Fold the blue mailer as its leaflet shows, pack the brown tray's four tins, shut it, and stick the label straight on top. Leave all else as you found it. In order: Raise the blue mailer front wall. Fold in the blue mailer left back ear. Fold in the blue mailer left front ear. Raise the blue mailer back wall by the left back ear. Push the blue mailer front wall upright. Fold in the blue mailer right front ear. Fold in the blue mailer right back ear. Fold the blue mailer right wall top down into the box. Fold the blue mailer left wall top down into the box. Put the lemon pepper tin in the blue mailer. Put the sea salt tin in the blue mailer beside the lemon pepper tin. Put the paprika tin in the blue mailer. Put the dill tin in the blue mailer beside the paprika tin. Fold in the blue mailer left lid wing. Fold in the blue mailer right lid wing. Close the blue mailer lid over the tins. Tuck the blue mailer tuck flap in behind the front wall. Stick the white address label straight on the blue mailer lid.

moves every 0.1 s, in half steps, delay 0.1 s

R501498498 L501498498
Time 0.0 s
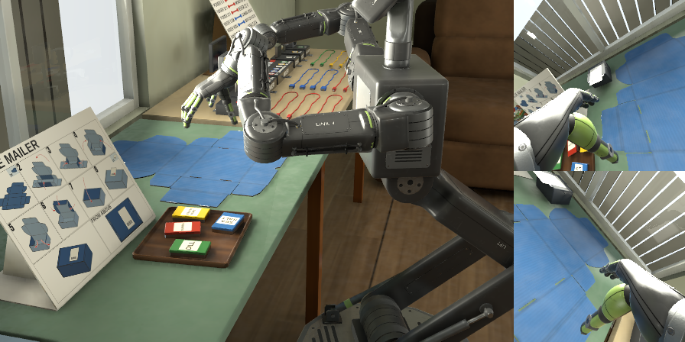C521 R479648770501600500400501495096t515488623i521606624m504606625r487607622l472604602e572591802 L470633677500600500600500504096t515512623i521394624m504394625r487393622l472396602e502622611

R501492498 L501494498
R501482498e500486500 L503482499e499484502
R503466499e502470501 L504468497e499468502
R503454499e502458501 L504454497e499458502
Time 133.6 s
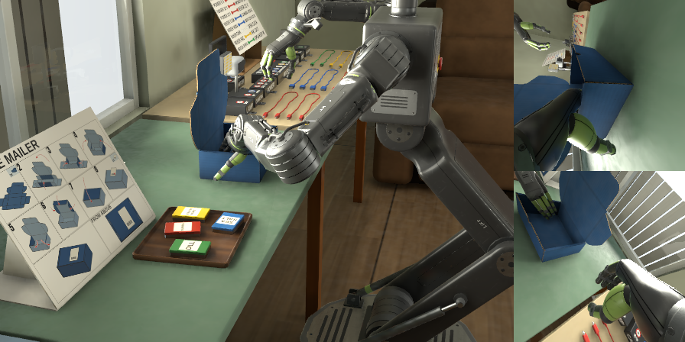C521 R518633789502600501405502470040t515519624i521574625m504574625r488575622l472577609e611591819 L477671691442578522468503405086t515504625i521401626m504404626r488406623l472405607e516624587

hold
L505482498497500492500
L512454499491498478500
L519434498486498469500
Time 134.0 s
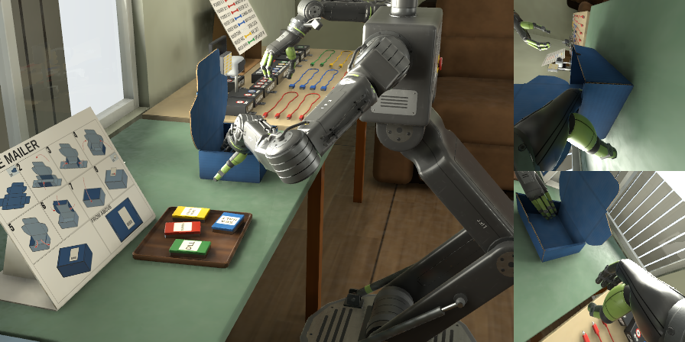C521 R518633789502600501405502470040t515519624i521574625m504574625r488575622l472577609e611591819 L477670691444580521468503405092t515506624i521400625m504400625r487399621l472400605e516623587

L522430495485498466500e464454514
L522432491486498464500e469456514
L522432486487498463500
L521434483488500461500
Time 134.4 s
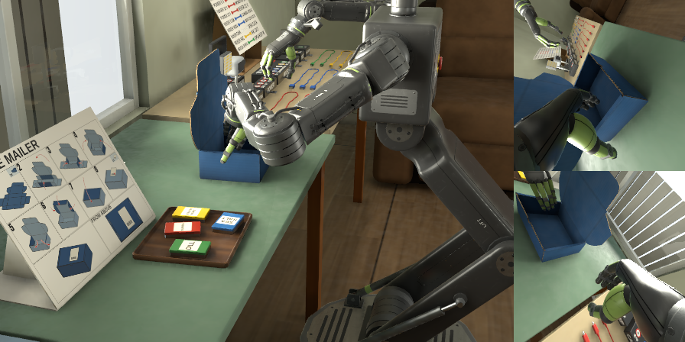C521 R518633790502600501405502470040t515519624i521574625m504574625r488575622l472577609e611590819 L482657690464593511470500405092t515507624i521400625m504400625r487399621l472400605e509614589

L521432483488500461500
L515448487492500470500
L508474493496500485500
R501498498
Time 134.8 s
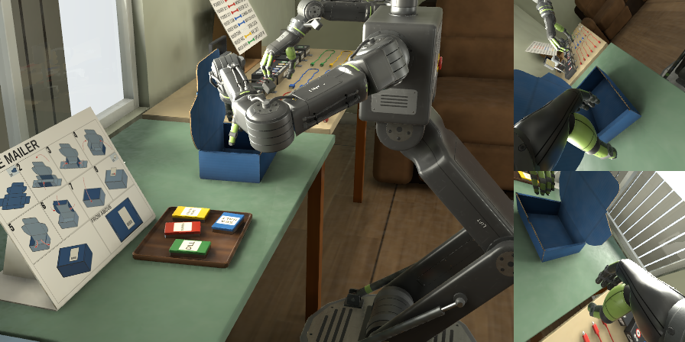C521 R518633790502600501405502470040t515519624i521574625m504574625r488575622l472577609e611590819 L487644687490599503470500405092t515507624i521400625m504400625r487399621l472400605e505609592

hold
hold
L485498471501474498500
L470500442501448498500
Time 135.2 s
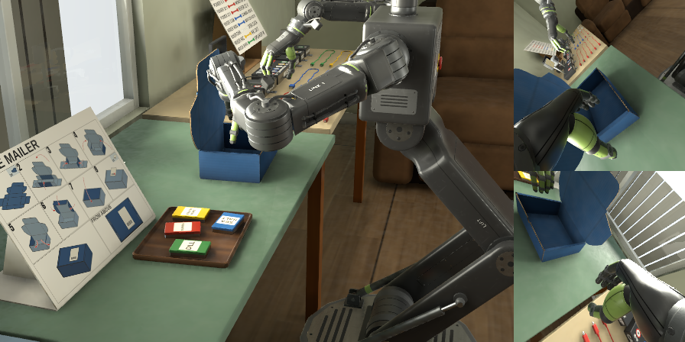C521 R518633790502600501405502470040t515519624i521574625m504574625r488575622l472577609e611590819 L487643686492600503472500404092t515507624i521400625m504399625r487399621l472400605e504608593

L464500427503438499500
L464500427504438497500
L463500429504438497500
L463500429502436496500
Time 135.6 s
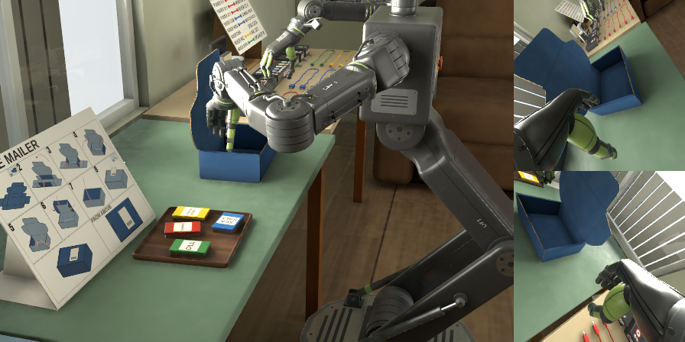C521 R518633789501600501405502470040t515519624i521574625m504574625r488575622l472577609e611590819 L479644671493600501517502402092t515507624i521400625m504399625r487399621l472400605e514605580

L465498430502438496500
L465498430501438498500
L463500429501438498500
L464500432502438496500
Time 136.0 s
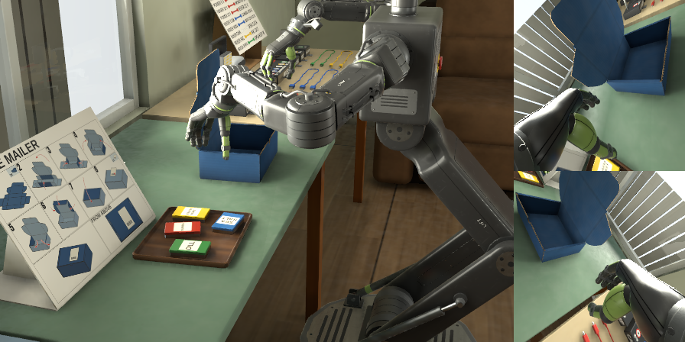C521 R518633789502600501405502470040t515519624i521574625m504574625r488575622l472577609e611590819 L471644656496600499560502420092t515507624i521400625m504399625r487399621l472400605e524600571

L464500432502438496500
L463502429501438498500
L463510429501438498500
L467524435501442498500
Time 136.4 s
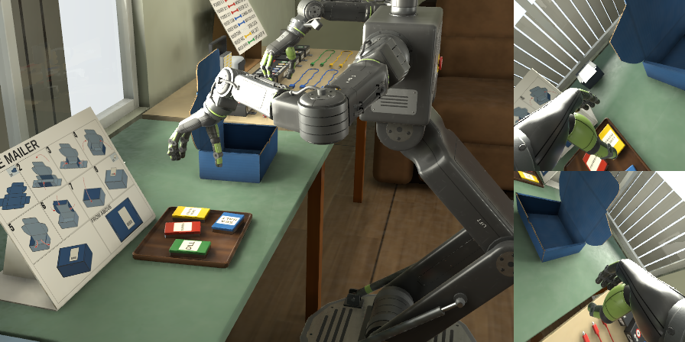C521 R518633789502600501405502470040t515519624i521574625m504574625r488575622l472577609e611590819 L463645641498600500589501455092t515507624i521400625m504399625r487399621l472400605e529597567

L476560453501458498500
L488588474500478500500
L497566492500492500500
L501524498
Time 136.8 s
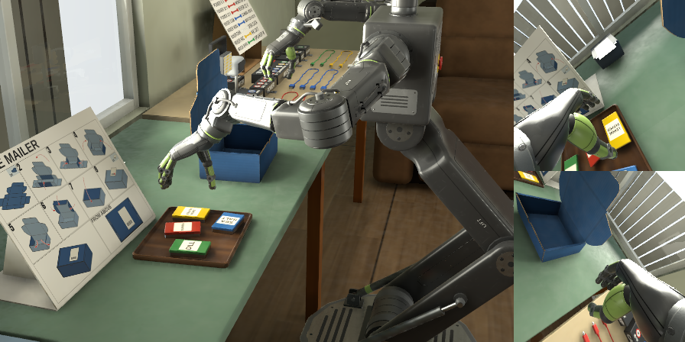C521 R518633789502600501405502470040t515519624i521574625m504574625r488575622l472577609e611590819 L459659632500600500598500480092t515507624i521400625m504399625r487399621l472400605e530599567

hold
L502498501
L504502502t500501500i500499500m500499500r500499500l500499500
L511516505
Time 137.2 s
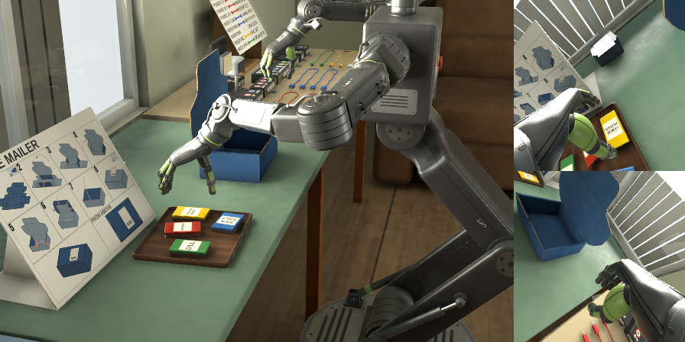C521 R518633789502600501405502470040t515519624i521574625m504574625r488575622l472577609e611590819 L459660633500600500598500481092t515507624i521400625m504399625r487399621l472400605e530600567

L519534507
L514546504
L506546501e496512505
L502536501e494506504
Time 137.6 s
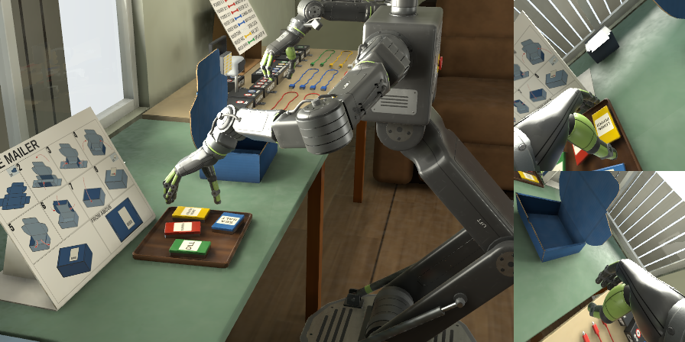C521 R518633789502600501405502470040t515519624i521574625m504574625r488575622l472577609e611590819 L461667634500600500598500480094t515508624i521399625m504399625r487398621l472401605e530601567

L500522500
L500510500
L503502499
L510498498
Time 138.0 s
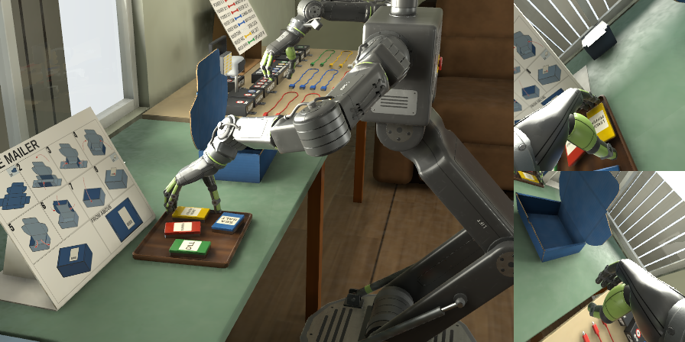C521 R518633789502600501405502470040t515519624i521574625m504574625r488575622l472577609e611591819 L461672634500600500598500480094t515508624i521399625m504399625r487398621l472401605e529603568

L518498495
L515498496
hold
L496498500
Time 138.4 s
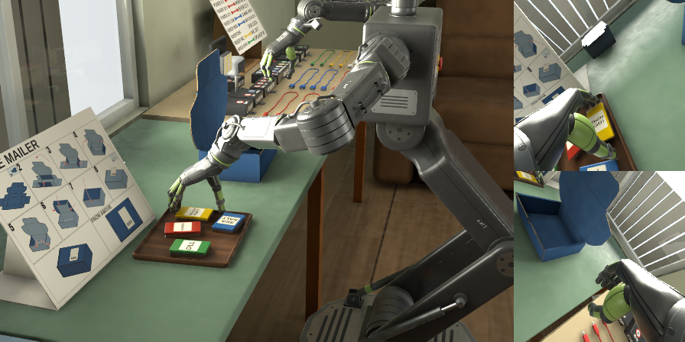C521 R518633789502600501405502470040t515519624i521574625m504574625r488575622l472577609e611591819 L464672633500600500598500480094t515508624i521399625m504398625r487398621l472401605e530602567

L490500502
L492506503
L497512501
L500510500
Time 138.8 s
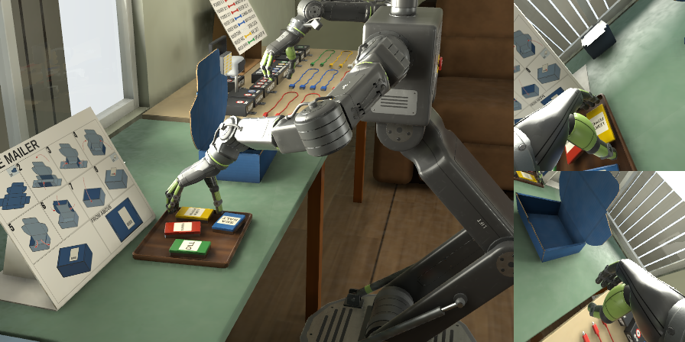C521 R518633789502600501405502470040t515519624i521574625m504574625r488575622l472577609e611591819 L462673633500600500598500480094t515508624i521399625m504398625r487398621l472401605e529602568

hold
hold
Lt500493500i500507500m500507500r500506500l500506503
Lt500487500i500513500m500513500r500512500l500511504
Lt500488500i500512500m500513500r500512500l500511503
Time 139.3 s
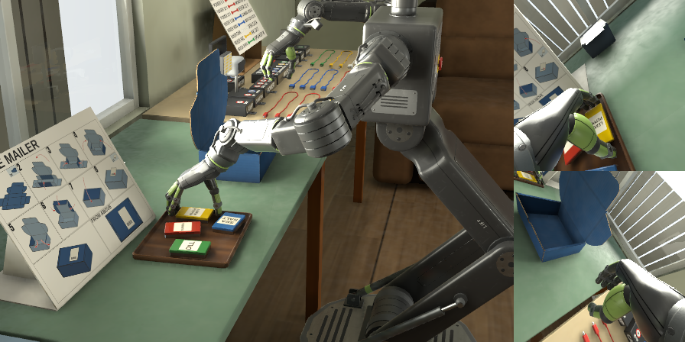C521 R518633789502600501405502470040t515519624i521574625m504574625r488575622l472577609e611591819 L462674633500600500598500480085t515503624i521404625m504403625r487402621l472405607e529603568

Lt500496500i500501500m500502500l500502501
Lt500487501i500503501r500501500
Lt500476500i500509501m500503500r500502500
Lt500468499i500515501m500507500r500504500
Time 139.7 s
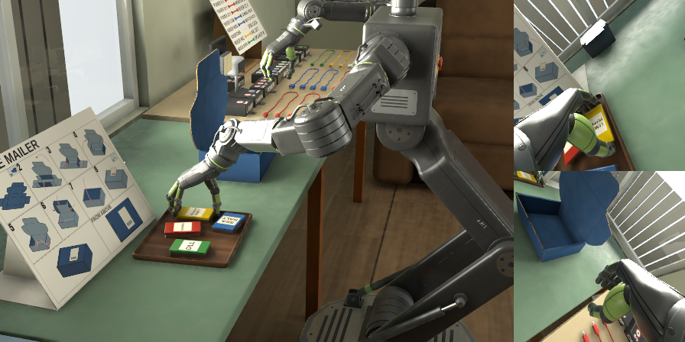C521 R518633789502600501405502470040t515519624i521574625m504574625r488575622l472577609e611591819 L462674633500600500598500480076t516499624i521408626m504407625r487407621l472410609e529603568

Lt500471499m500508500
Lt500470498i500518500m500510500l500502500
Lt500470497
Lr501505501
hold
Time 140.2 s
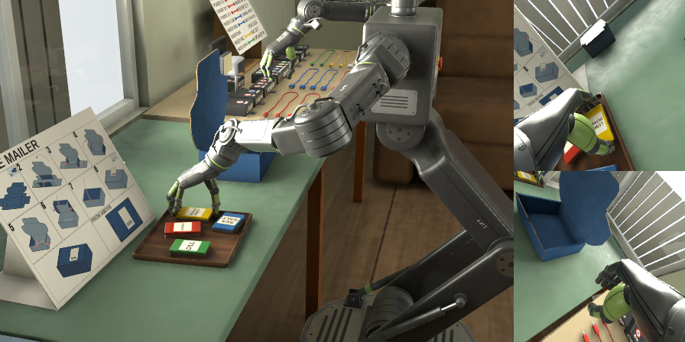C521 R518633789502600501405502470040t515519624i521574625m504574625r488575622l472577609e611591819 L462674633500600500598500481074t516497625i521408626m504407625r487407621l473413610e529603568

hold
L503446499500508500500
L502392501500518500500
L506368507500526500500
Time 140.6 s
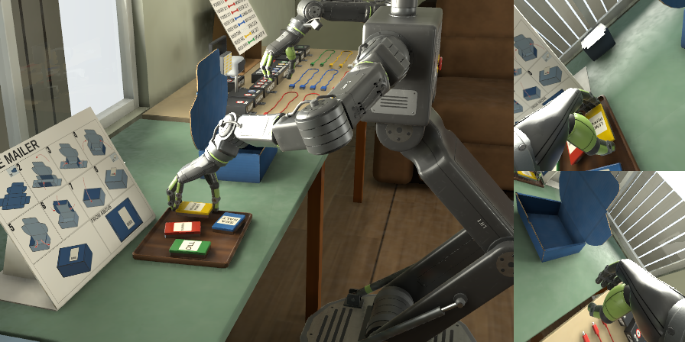C521 R517633789502600501405502470040t515519624i521574625m504574625r488575622l472577609e611591819 L462667633500600500597500477074t516497625i521408626m504407625r487407622l473415610e530601567

L515382520500534500500
L527412542500548500500
L539452563500560500500
L544478574501566498500
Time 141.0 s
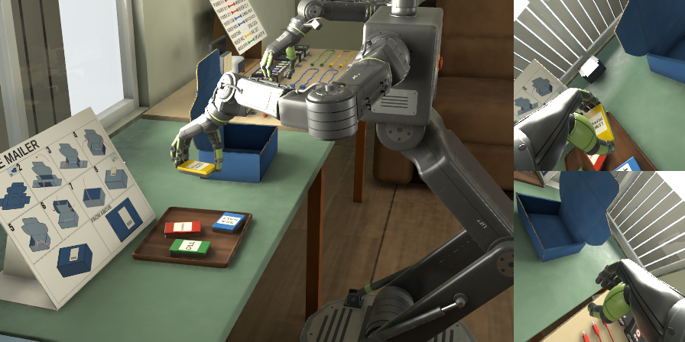C521 R518633789502600501405502470040t515519624i521574625m504574625r488575622l472577609e611591819 L466645640499600500586500449074t516497625i521408626m504407625r488407622l473415610e533594565

L549488579501566498500
L549492579500566500500t499470497r501504500
L547494578500566500500
L547494578500566500500
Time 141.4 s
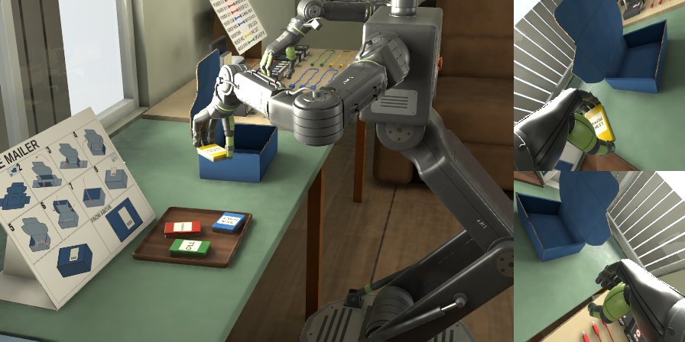C521 R518633789502600501405502470040t515519624i521574625m504574625r488575622l472577609e611591819 L476643656499600500551500414074t515497625i521409626m504407625r488407622l473415610e527598569

L548492576500566500500e448524544
L549492579500566500500e441520554
L549494583501564498500
L548498594501554498500
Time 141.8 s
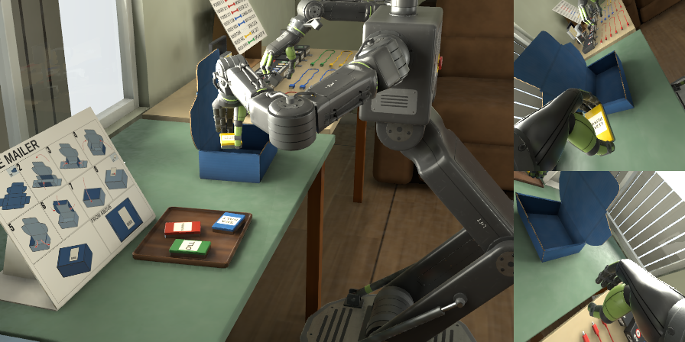C521 R518633789502600501405502470040t515519624i521574625m504574625r488575622l472577609e611590819 L487642673499600500505500400074t515497624i521409626m504407625r488407622l473415610e515603578

L548502609500544500500
L540508616500526500500
L534512620
L530512618502502501500
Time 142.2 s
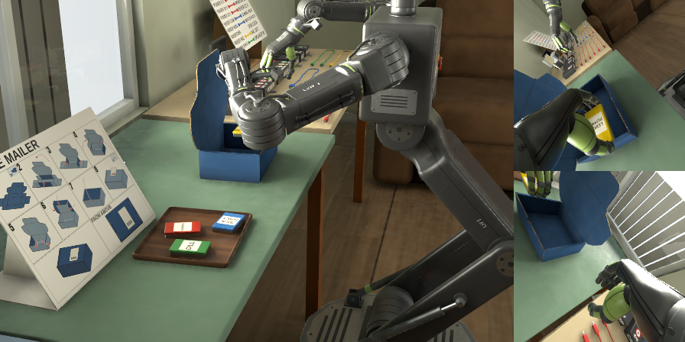C521 R518633790502600501405502470040t515519624i521574625m504574625r488575622l472577609e611591819 L496643697500600499477499403074t515497624i521409626m504407625r488407622l473415610e501610599

L531514621
L531514621502498501500e475510617
L526512612e484502608
L517506570e494504568
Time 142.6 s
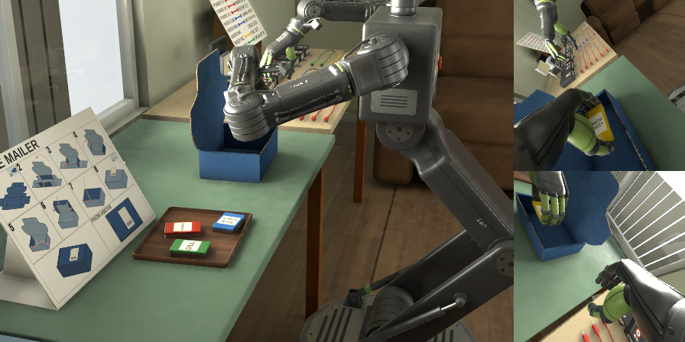C521 R518633790502600501405502470040t515519624i521574625m504574625r488575622l472577609e611591819 L502647723500600499477499403074t515497624i521409626m504407625r488407622l473414610e493614624

L507502523
hold
hold
hold
